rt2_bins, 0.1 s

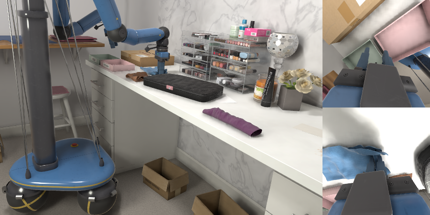R 541 -109 772, 0 1 -100, -14 -99 -1, 11. L 406 273 880, 26 0 -97, -68 -71 -18, 40. Base. Camera -353 -1533 1126, 51 80 -32, 85 -52 6

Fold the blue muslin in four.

0 128 129 132 127 128 127 232 128 128 128 128 128 128 146 128 128 128
